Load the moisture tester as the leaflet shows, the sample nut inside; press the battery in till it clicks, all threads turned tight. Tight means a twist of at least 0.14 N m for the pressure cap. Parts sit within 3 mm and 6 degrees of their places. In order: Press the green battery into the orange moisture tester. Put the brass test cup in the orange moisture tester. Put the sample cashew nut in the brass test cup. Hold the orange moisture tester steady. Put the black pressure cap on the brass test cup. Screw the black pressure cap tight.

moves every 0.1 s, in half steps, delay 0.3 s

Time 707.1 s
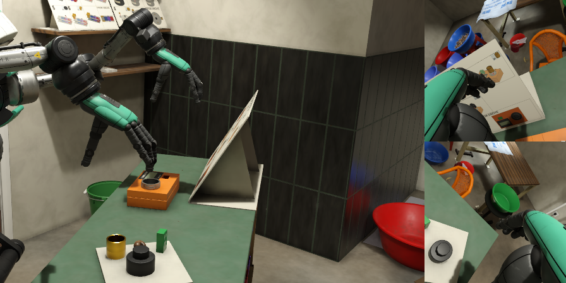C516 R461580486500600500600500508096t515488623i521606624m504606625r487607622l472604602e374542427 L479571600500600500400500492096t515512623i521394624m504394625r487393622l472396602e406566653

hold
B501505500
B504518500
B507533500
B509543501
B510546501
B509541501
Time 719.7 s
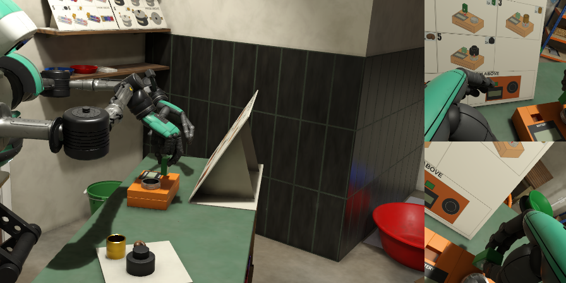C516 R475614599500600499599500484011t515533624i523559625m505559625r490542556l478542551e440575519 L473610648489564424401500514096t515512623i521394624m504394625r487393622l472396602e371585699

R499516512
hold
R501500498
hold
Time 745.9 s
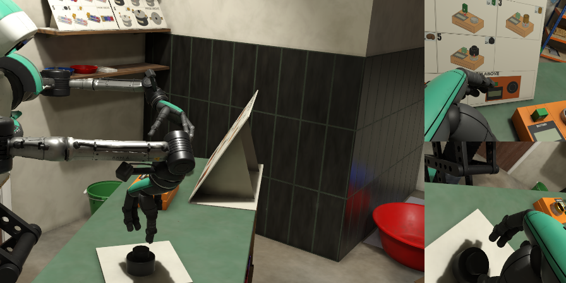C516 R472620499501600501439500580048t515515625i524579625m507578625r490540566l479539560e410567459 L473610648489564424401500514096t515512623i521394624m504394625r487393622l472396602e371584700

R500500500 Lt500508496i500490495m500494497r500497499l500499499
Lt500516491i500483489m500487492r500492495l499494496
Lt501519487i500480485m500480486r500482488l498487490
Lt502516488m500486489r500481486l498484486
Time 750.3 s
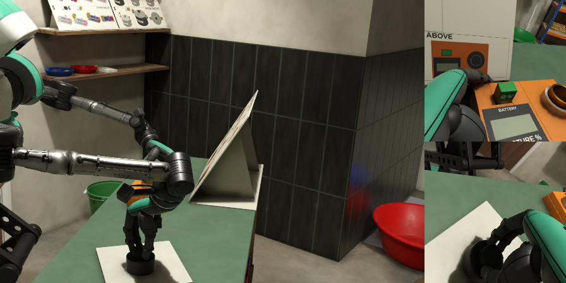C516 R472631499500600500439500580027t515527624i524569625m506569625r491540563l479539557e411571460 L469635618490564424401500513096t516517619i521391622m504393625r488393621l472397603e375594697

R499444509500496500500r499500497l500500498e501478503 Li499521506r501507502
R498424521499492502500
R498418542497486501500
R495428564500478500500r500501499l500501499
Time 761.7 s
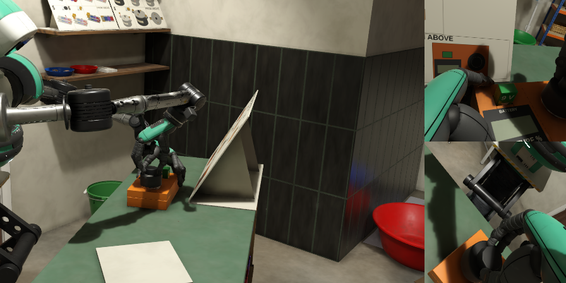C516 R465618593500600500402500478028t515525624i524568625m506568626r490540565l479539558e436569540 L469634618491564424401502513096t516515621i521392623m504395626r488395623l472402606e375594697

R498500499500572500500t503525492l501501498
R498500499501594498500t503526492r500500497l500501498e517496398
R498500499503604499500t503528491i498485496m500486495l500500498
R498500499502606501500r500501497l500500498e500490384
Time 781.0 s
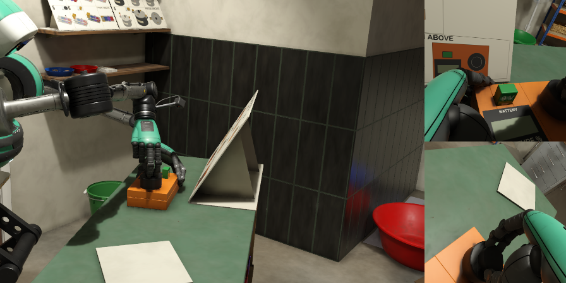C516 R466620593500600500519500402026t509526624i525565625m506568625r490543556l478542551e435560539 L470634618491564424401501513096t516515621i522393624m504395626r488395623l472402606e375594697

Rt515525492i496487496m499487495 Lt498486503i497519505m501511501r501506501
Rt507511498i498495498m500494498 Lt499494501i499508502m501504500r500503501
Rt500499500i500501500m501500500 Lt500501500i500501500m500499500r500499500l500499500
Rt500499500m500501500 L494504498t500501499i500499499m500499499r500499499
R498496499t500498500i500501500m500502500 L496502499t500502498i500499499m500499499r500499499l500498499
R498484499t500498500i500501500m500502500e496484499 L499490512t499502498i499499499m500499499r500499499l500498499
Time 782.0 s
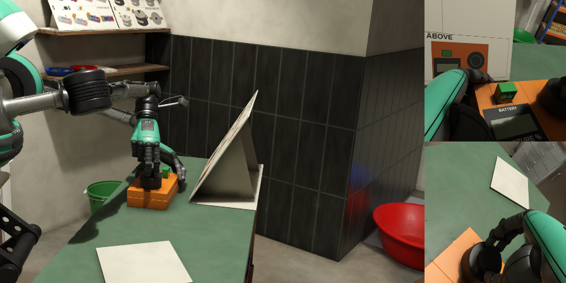C516 R465619593500600500514500401031t508523624i526567625m506570626r490543556l478542551e434558540 L469634619489564424401500514096t516518619i522390622m504392625r488392621l472400605e375593697

R475442459500468500500t503489500r500499503l501498506e483430443 L511438573t498504497m500492495r500493494
R472456452500464500500m500505500r500498504e474426439 L509446562
R472466452499464502500i500502500l501500504e465426442 L506460545
R473472458499468502500l500500502e466440447 L505478525l499497497
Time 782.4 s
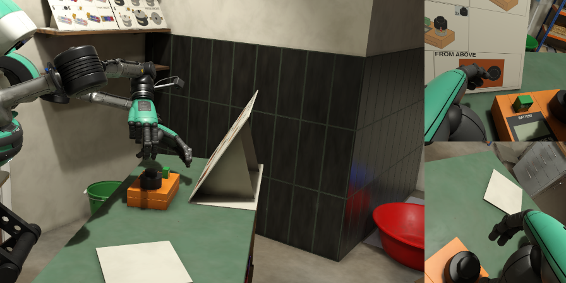C516 R463604590501600500523499403058t513511625i524583626m506584626r490541560l478540554e432546535 L471623632489564424401500514096t516530612i521377613m504379616r488380613l472386595e372588699

R479476464499474502500r500500502e474460453 L502492508r500499500
R487488479499484502500r500501501e486482471
R496496492r500501501
Rr500501501
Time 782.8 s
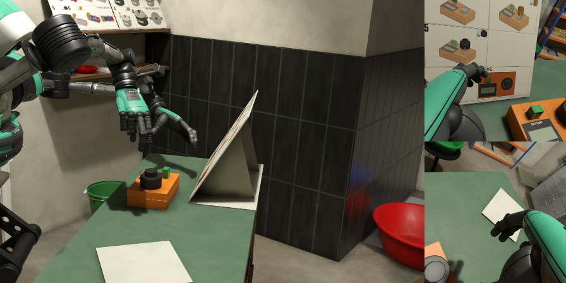C516 R457596580501600500548499412069t515505624i524589626m506589626r490539564l479539559e425530522 L472614643489564424401500514096t515531612i521376612m504376614r488376609l472382591e371585699

hold
hold
hold
hold
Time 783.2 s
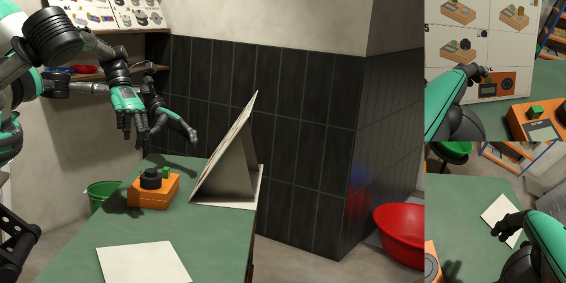C516 R456594577500600499554499416069t515505624i524589626m506589626r490540566l478539559e423528518 L472614643489564424401500514096t515531612i521376612m504376614r488375610l471380590e371586699

hold
hold
hold
hold
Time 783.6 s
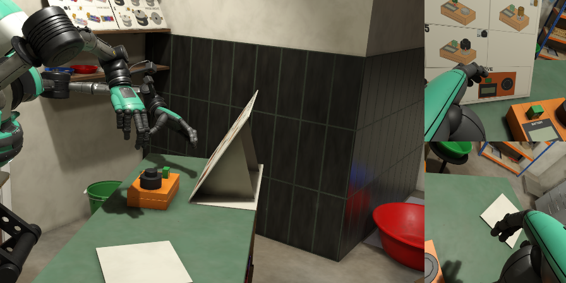C516 R456594577500600499554499416069t515505624i524589626m506589626r490540566l478539559e423528518 L472614643489564424401500514096t515531612i521376612m504376614r488375610l471380590e371586699

hold
hold
hold
hold
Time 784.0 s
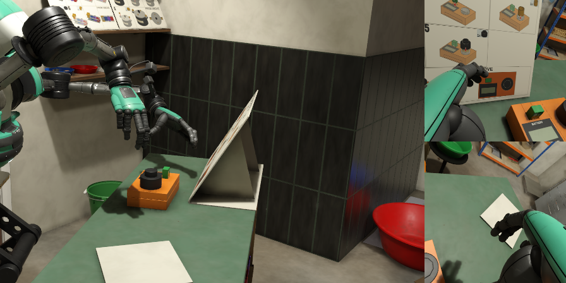C516 R456594577500600499554499416069t515505624i524589626m506589626r490540566l478539559e423528518 L472614643489564424401500514096t515531612i521376612m504376614r488375610l471380590e371586699

done
